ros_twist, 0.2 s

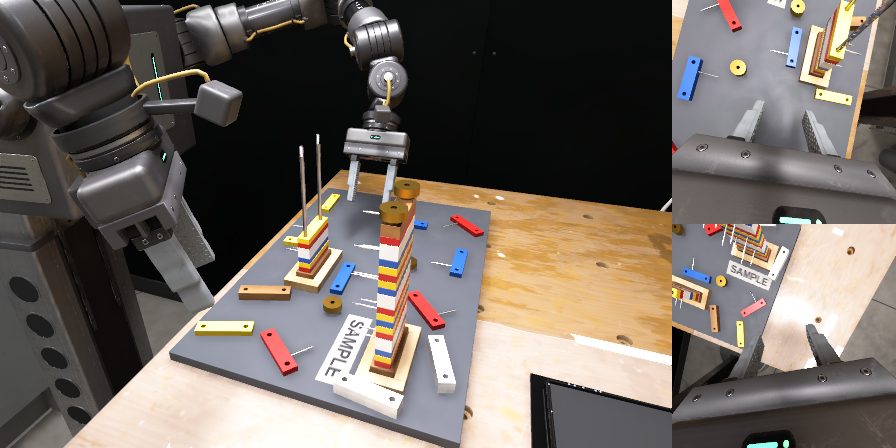R 425 -348 218, 27 13 -95, 44 -90 0, 60. L 517 83 103, -6 -50 -86, -99 12 0, 54. Base. Camera 612 -628 436, -19 86 -48, 98 21 -1

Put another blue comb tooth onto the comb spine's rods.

right_twist: {linear: {x: 0.000, y: 0.000, z: 0.000}, angular: {x: 0.00, y: 0.00, z: 0.00}}
right_gripper: {position: 0.060}
left_twist: {linear: {x: 0.156, y: 0.159, z: -0.080}, angular: {x: 0.23, y: -0.02, z: 0.00}}
left_gripper: {position: 0.087}
cmd_vel: {linear: {x: 0.000, y: 0.000}, angular: {z: 0.00}}
